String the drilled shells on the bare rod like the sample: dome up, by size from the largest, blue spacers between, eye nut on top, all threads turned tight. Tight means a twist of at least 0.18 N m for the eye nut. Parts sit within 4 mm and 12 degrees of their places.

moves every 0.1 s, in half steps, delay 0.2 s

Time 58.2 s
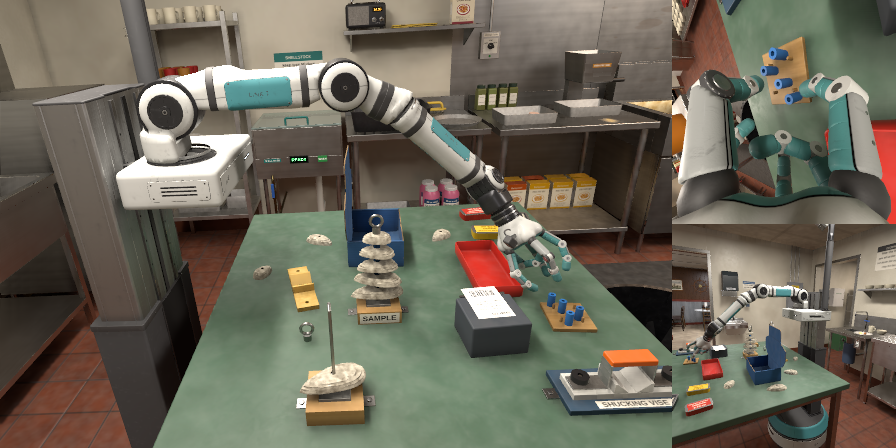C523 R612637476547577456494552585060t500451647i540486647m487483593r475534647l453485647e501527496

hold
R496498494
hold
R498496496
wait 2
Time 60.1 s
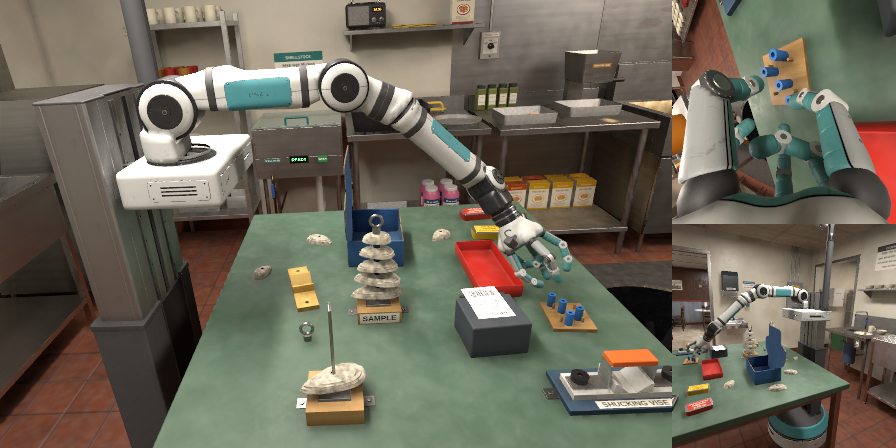C523 R612638475547577457494552585046t500451647i522493647m487483593r486519647l453485647e501528495

R509522487
R507518489
hold
R498500496
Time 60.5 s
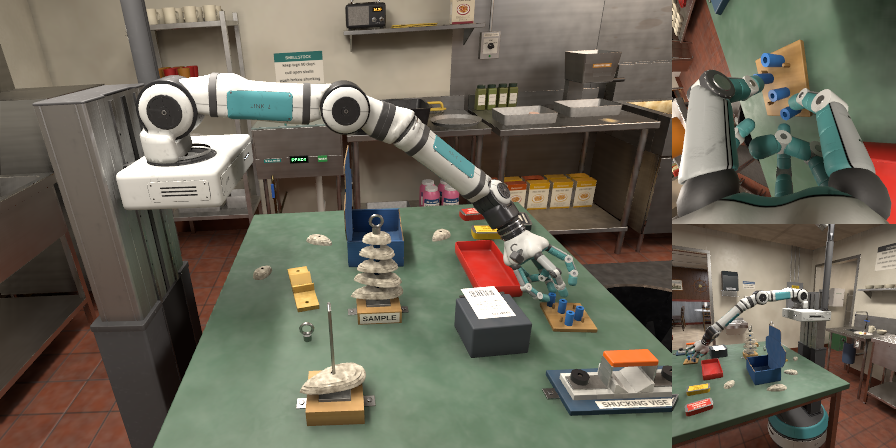C523 R615644472547577457494552585046t500451647i522493647m487483593r487519647l453485647e501539494

hold
hold
Ri494502500r504495500
Ri488504495r507490495
Ri487504494r508490494
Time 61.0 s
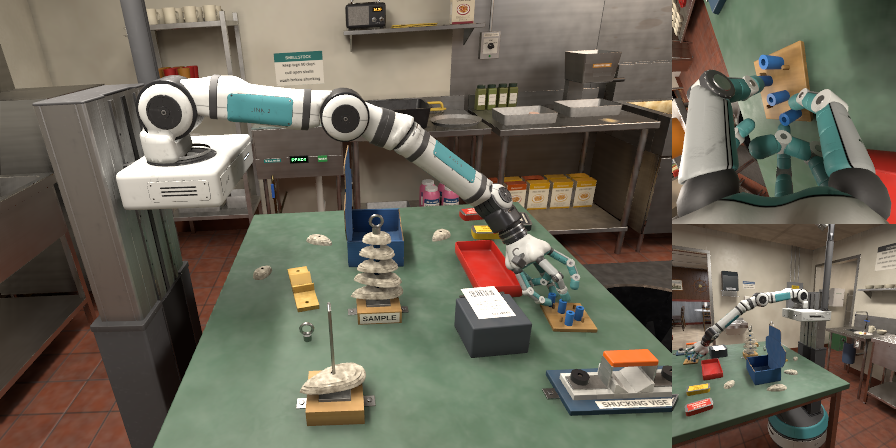C523 R616646471547577457494552585046t500451647i522493647m487483593r487519647l453485647e501542493

Ri487504493r508489493
Ri487504492r508490493
Ri488505492r509490492
hold
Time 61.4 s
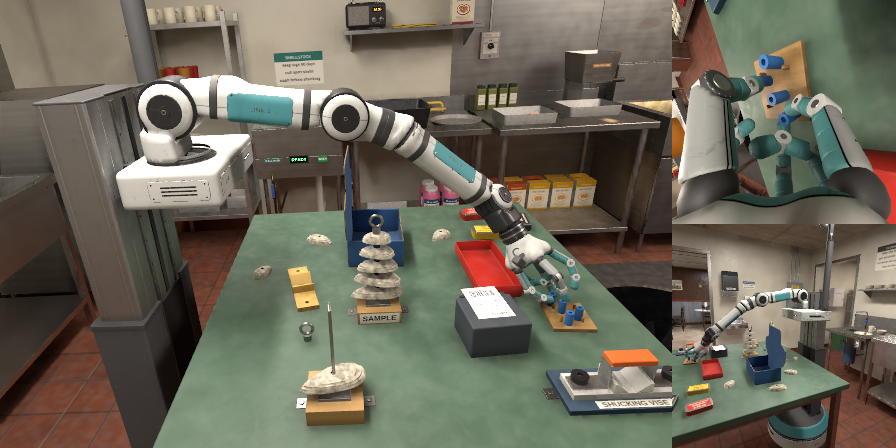C523 R616646471547577457494552585041t500451647i513495644m487483593r491511644l453485647e501542493

hold
hold
R496474498
R494450496
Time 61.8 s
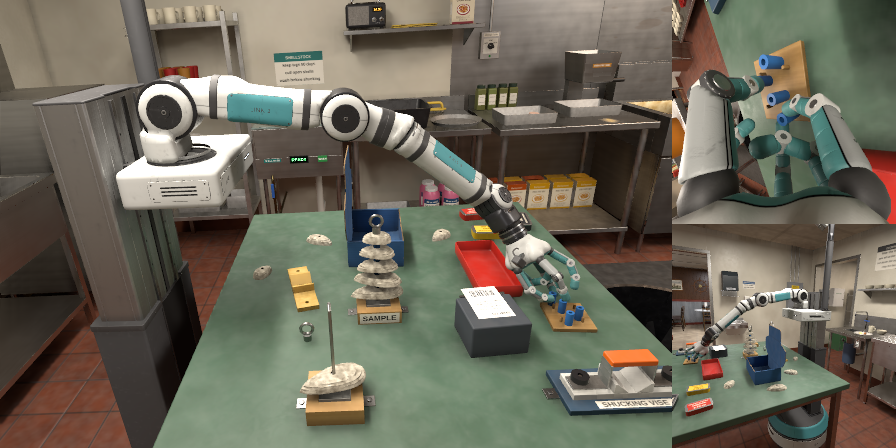C523 R616646471547577457494552585040t500451647i511494643m487483593r491509643l453485647e501542493

R477432488500502500500
R454428478500506500500
R431432465500510500500
R412444455500514500500
